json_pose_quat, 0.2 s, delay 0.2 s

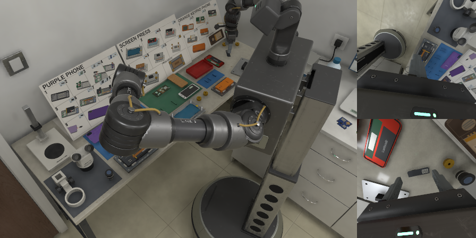R 400 -681 875, 0 0 -100, 50 -87 0, 78. L 439 332 1106, 0 0 -100, 100 -9 0, 0. Base. Camera -9 853 1967, 29 -59 -75, -90 -44 0
{"right": {"position": [0.400, -0.681, 0.875], "rotation": [0.002, -0.966, -0.257, 0.001], "gripper": 0.078}, "left": {"position": [0.439, 0.332, 1.106], "rotation": [0.000, 0.739, 0.673, -0.001], "gripper": 0.000}, "base": [0.000, 0.000, 0.000]}

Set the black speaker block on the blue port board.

{"right": {"position": [0.401, -0.680, 0.864], "rotation": [-0.001, -0.967, -0.257, 0.001]}, "left": {"position": [0.440, 0.332, 1.106]}}
